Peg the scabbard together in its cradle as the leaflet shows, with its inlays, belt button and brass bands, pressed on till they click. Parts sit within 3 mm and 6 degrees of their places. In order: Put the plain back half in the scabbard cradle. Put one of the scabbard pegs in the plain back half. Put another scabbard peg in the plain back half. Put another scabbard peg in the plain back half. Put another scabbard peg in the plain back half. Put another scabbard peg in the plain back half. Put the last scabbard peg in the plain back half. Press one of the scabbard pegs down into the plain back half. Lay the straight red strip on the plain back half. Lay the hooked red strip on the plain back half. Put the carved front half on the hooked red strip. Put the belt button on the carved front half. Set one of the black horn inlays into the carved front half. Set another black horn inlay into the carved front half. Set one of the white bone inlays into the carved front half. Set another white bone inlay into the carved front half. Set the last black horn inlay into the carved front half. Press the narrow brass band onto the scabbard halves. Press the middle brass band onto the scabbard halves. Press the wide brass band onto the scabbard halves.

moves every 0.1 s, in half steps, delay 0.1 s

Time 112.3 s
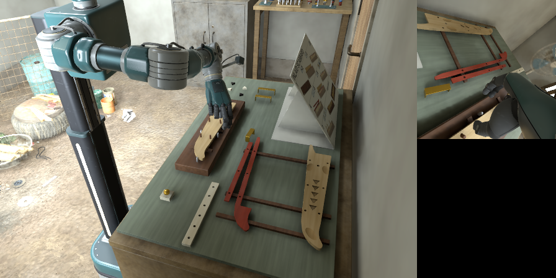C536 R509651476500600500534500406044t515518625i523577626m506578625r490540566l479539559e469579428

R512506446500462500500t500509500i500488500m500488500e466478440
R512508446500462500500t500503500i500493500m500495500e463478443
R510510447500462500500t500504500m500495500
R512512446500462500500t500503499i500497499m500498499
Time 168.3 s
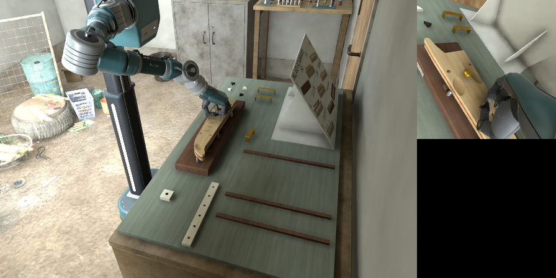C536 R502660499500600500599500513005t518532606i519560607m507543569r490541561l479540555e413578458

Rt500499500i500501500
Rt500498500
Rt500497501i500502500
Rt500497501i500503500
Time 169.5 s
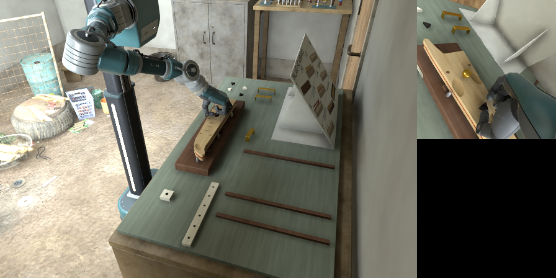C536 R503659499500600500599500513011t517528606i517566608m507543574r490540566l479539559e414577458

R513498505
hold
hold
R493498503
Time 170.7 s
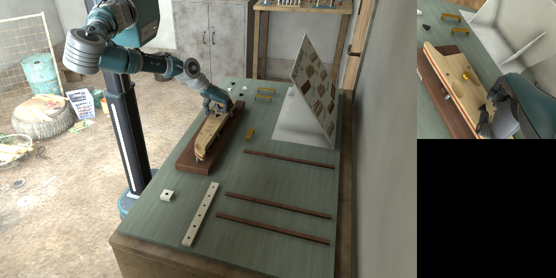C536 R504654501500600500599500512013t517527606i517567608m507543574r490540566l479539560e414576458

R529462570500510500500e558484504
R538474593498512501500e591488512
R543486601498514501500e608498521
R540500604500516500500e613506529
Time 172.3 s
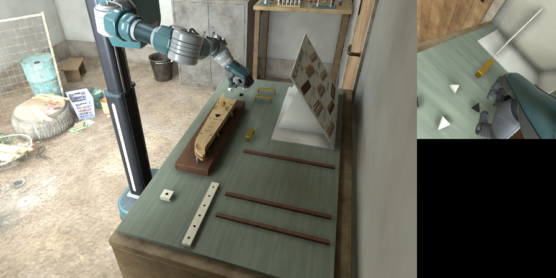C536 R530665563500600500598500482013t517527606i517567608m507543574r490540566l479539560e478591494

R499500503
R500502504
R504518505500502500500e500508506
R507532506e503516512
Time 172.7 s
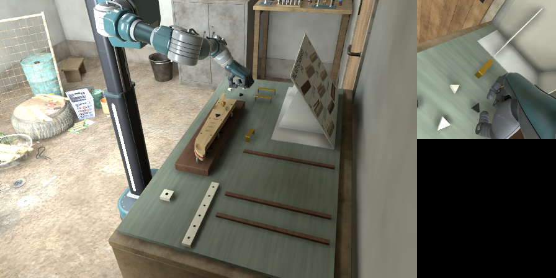C536 R530668563500600500598500481013t517527606i517567608m507543574r490540566l479539560e478591494

R506542504499500498500e503522512
R503540503
R501528502
R499518503
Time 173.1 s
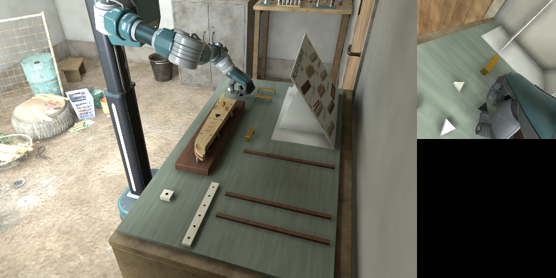C536 R531674563500600500598500481013t517527606i517567608m507543574r490540566l479539560e478596496

hold
hold
R497502503
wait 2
R497500503
Rt500503500i500498501
Rt500505500i500496501
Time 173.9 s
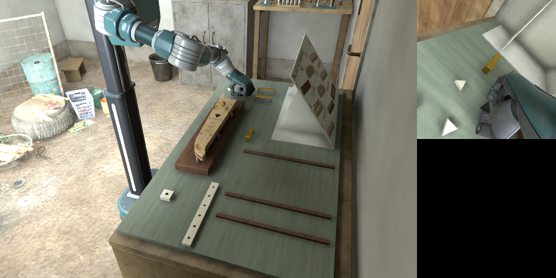C536 R531675563501600500598499481011t517528606i517567608m507543574r490540566l479539560e478596496

R497500503
Ri501495500
Ri501495500
Rt500501500
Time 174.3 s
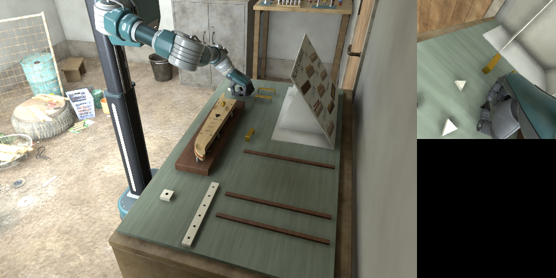C536 R531675563501600500598499481006t517532606i518562608m507543574r490540566l479539560e478596496

Rt500498500i500499500
Rt500500499i500499499m500500498r500500498l500500498
Rm500500497r500500497l501500497
Rt500502499i500497499m500500497
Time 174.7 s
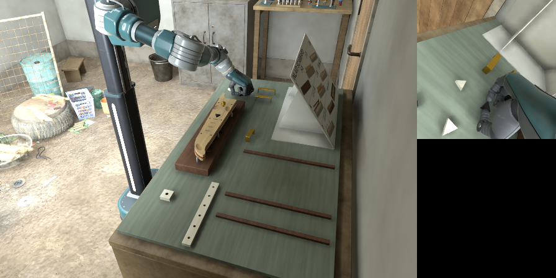C536 R531675563500600500598500481006t517531606i518562607m507543572r490540564l479539557e478596496

Rm500500497r500501497l501501498
Rl500501498
Rm500501498r500501498
R499498503
R498488501
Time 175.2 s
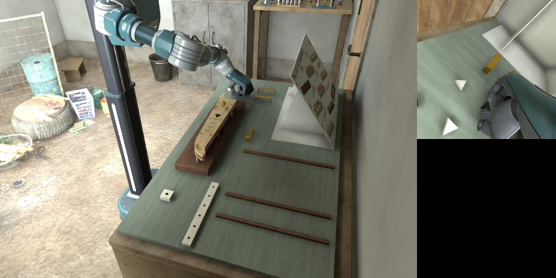C536 R531675563500600500598500481005t517532606i518561607m507544569r490541561l479540555e478596496

R497472497
R491452482500498500500e490462476
R483436464500496500500
R473432440500494500500
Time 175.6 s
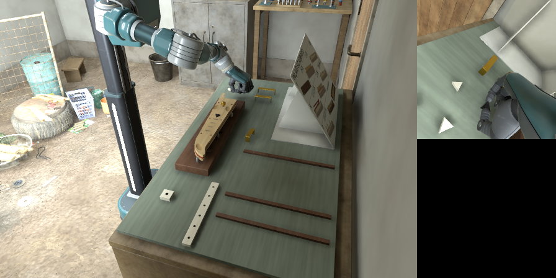C536 R529666560501600500598499482005t517532606i518561608m507544569r490541561l479540555e476590491

R465440424500490500500
R460448413500490500500e423448421
R459456411500490500500
R459464409499490503500
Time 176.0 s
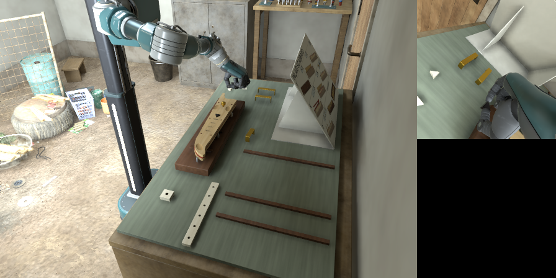C536 R523656544501600500599499488005t517532606i518561608m507544569r490541561l479540555e460580475

R458468407499488503500
R457474405500488500500e383472442
R457478405500488500500e381476451
R456484403500488500500e382482464
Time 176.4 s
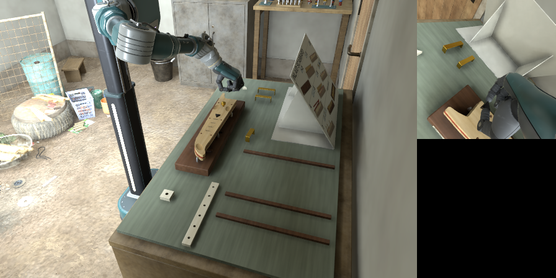C536 R513650522501600500600499497005t517532606i518561608m507544569r490541561l479540555e437574463

R456490403501488502500e378490470
R456496403500490500500e385500482
R456506403500490500500e392506490
R459520409500488500500e401518495
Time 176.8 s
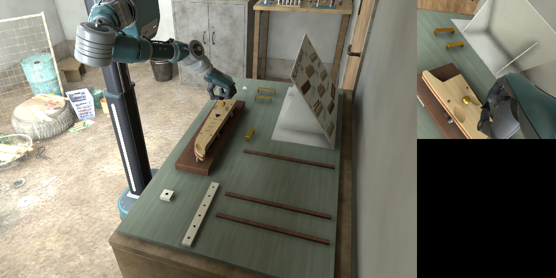C536 R504649501501600500600499505005t517532606i518561608m507544569r490541561l479540555e414574458

R463532416500490500500e422522499
R471544440498492501500
R485544467
R494530490
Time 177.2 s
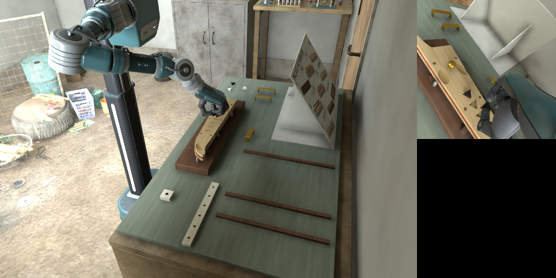C536 R499656488500600500599500511005t517532606i518561608m507544569r490541561l479540555e403577458

hold
hold
hold
hold
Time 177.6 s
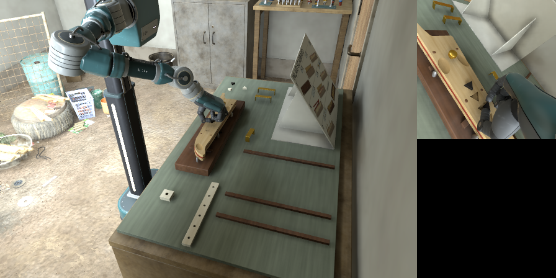C536 R498658487500600500599500511005t517532606i518561608m507544569r490541561l479540555e403578458

R497504503500502500500
R497508503500504500500
R497510503
hold
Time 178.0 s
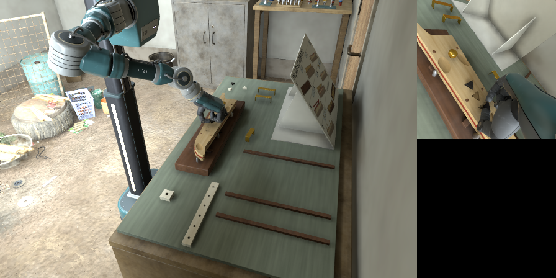C536 R498660487500600500600500509005t517532606i518561608m507544569r490541561l479540555e404578458

R499504503i500499500
Rt500499500i500501500
Rt500498500
Rt500497501i500502500
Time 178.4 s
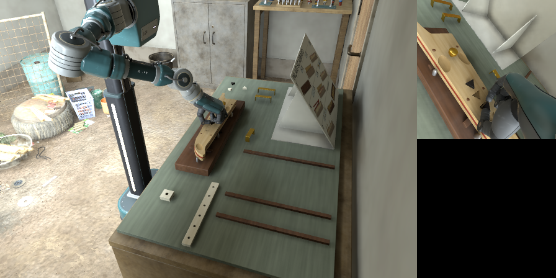C536 R498660487500600500600500509007t517531606i518562608m507544569r490541561l479540555e404578458

Rt500497501i500503500
Rt500498500
Rt500500499i499503500
R499498503
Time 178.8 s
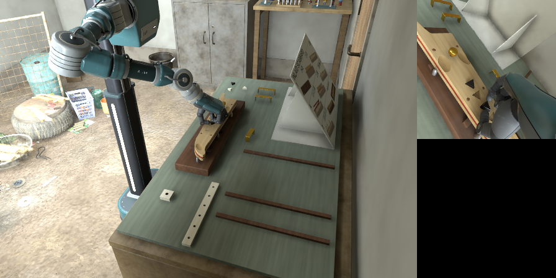C536 R498660487500600500600500509011t517528606i518564607m507544569r490541561l479540555e404578458

R499496503
R499494503
R504492505m500500503r500500502l500500502
R509494505m500499504l500499503
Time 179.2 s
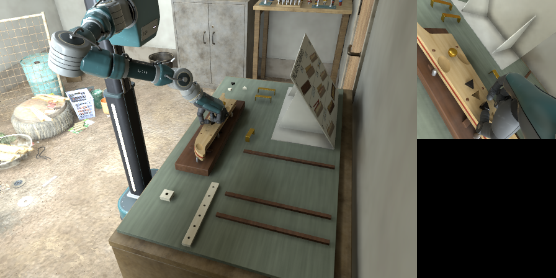C536 R498660487500600500600500509011t517529606i517566607m507544569r490541561l479540556e404578458

R513496505t500499501m500499504
R513498505m500500503r500500502l501499502
Rr500500502
Rr500500502l500500501
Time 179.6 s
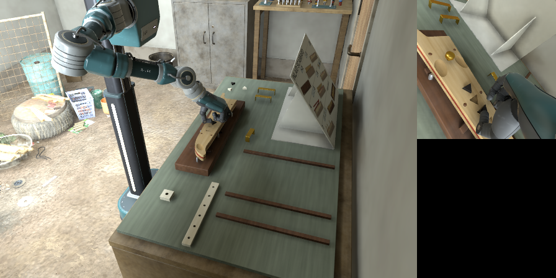C536 R501659487500600500600500509012t517527607i517566607m507544574r490541564l479539559e406578458

R494498502
R488498503t500501499r500499501
R488498503
hold
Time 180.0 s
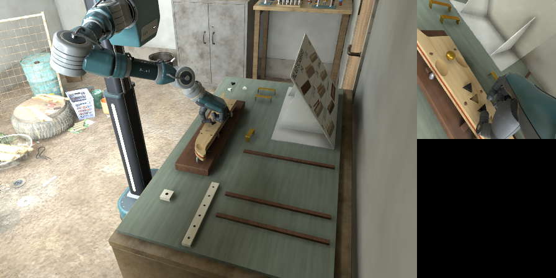C536 R499659487500600500600500509011t517528606i517566607m507544574r490540566l478539559e404578458

hold
hold
R500482506t500499500i500501500
R502466514500498500500
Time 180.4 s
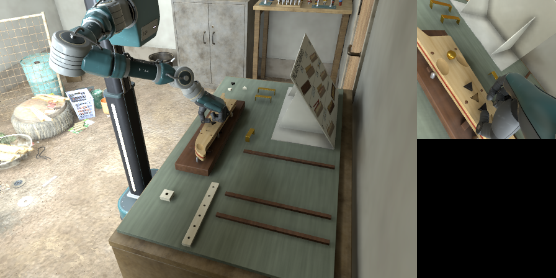C536 R499658487500600500600500509011t517528606i517566607m507544574r490540566l478539559e404578458

R508460542500494500500
R515464574500488500500
R522474597500484500500e556488499
R523484605500484500500e572488503
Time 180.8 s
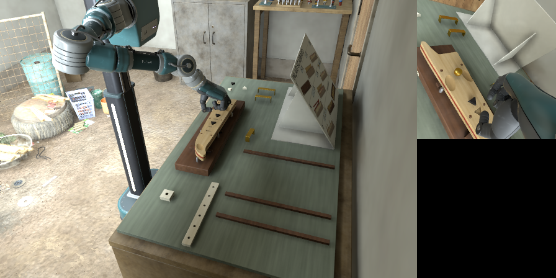C536 R503650502500600500598500518013t517527606i517567607m507544574r490540566l478539559e410576458

R523492609500484500500e580490504
R523498609500484500500e589496511
R523500609500482500500
R522504608500482500500
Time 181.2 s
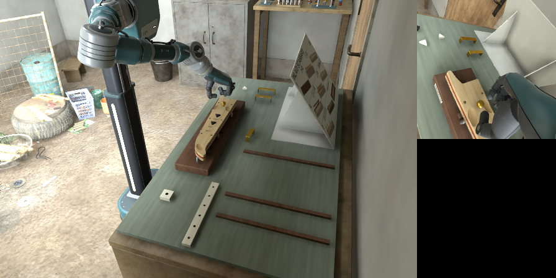C536 R508650525500600500595500530013t517527606i517567607m507544574r490540566l478539559e429574460

R524506607500484500500
R524512607500484500500e596510534
R525514609500484500500e597514542
R524516607502482499500e593518548
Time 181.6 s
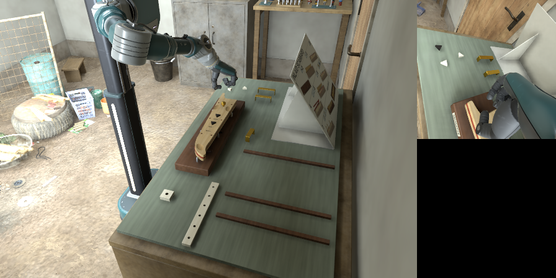C536 R513653546499600500591501541013t517527606i517567607m507544574r490540566l478539559e449577468

R522520608502482499500
R522524606499484498500
R522532601499484498500e578530565
R521538593500486500500
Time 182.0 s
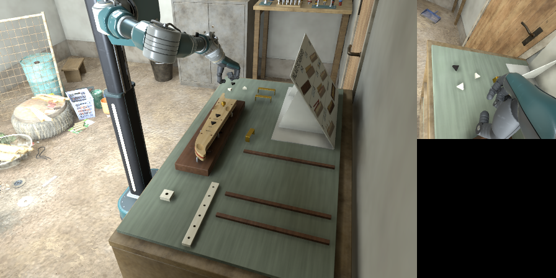C536 R518659567500600500586501551013t517527606i517567607m507544574r490540566l478539559e467582481

R514540572502490499500
R508538546502494499500
R502524521
hold
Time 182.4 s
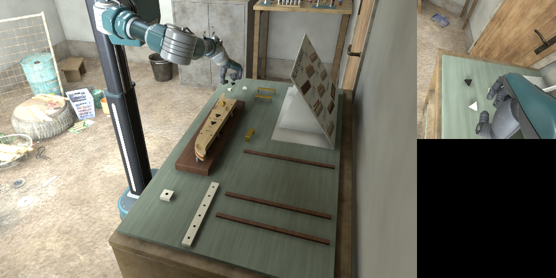C536 R520665576499600500584501555013t517527606i517567607m507544574r490540566l478539559e474589489

hold
hold
R501518508499496498500
R503536514499494498500
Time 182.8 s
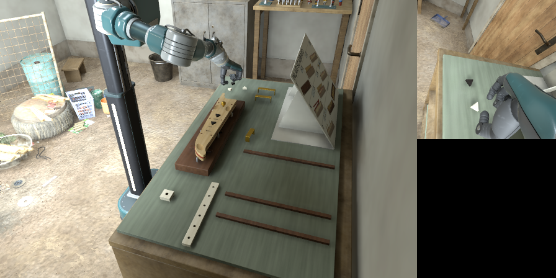C536 R520666576500600500583500555013t517527606i517567607m507544574r490540566l478539559e474590489

R503544514
R502540510500498500500e505524513
R500532504e504516509
R499520503
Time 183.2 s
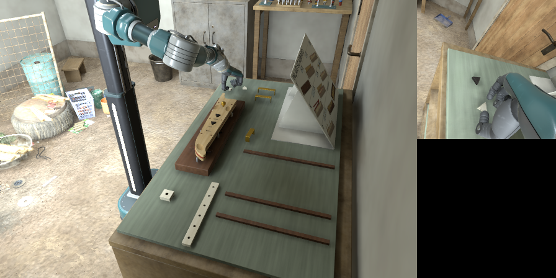C536 R521674578500600500582500557013t517527606i517567607m507544574r490540566l478539559e475595491

R499510503
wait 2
Ri500501501
R497500503t500502500i500498501
Rt500505500i500496501
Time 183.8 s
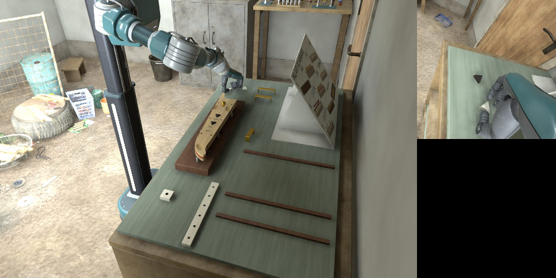C536 R521675578500600500582500557012t517528606i517566607m507544574r490540566l478539559e475596492

hold
Ri500495500
Ri500496500
R496502502t500501500
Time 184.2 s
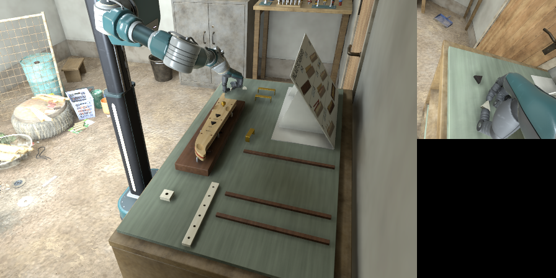C536 R521675578500600500582500557006t517532606i518562608m507544574r490540566l478539559e475596492

Rt500498500i500499500
Rt500499499i500498499m500500498r500501498l501501498
Rt501501499i501497499m500500497r500500497
Rm500500497r500500497l501500497
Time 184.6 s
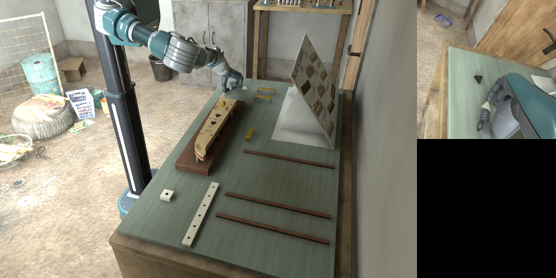C536 R521675578500600500582500557006t518531606i518561607m507544572r490540564l479540557e475596492

Rm500500497r500500497l500500498
Rt500501500m500500497
Rr500501498l500501499
R497498503
R498488501i500497500
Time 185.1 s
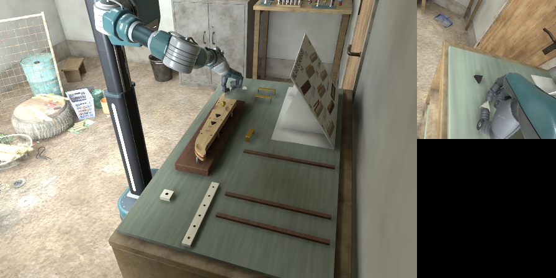C536 R521675578500600500582500557005t518532606i518561607m507544569r490541561l479540555e475596491

R498472496
R495450478499504498500
R489434457497508499500t500502500i500498500
R481432432498512501500t500502501i500501501m499500506r500499505l501498503e454444441
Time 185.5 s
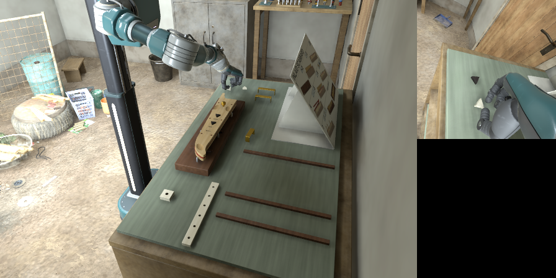C536 R520668575501600500583499556003t518533606i518558607m507544568r490541561l479540555e472590487

R478440414500516500500e439446436
R476450404500518500500
R475456402500518500500l500500502
R477468412499516503500
